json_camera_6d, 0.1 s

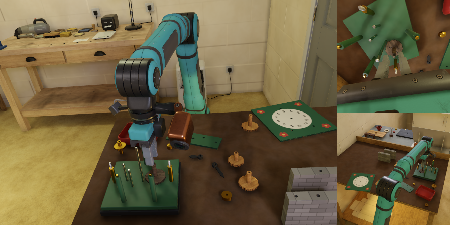R -46 115 696, 10 85 51, 23 -52 82, 24. Base. Camera 1453, -10 -85 -51
{"arm": {"position": [-0.046, 0.115, 0.696], "rotation": [-0.967, -0.038, 0.252, 0.234, -0.519, 0.822], "gripper": 0.024}, "base": [0.000, 0.000, 0.000]}

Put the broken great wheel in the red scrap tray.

{"arm": {"position": [-0.045, 0.118, 0.697], "rotation": [-0.967, -0.037, 0.252, 0.234, -0.520, 0.822], "gripper": 0.024}, "base": [0.000, 0.000, 0.000]}
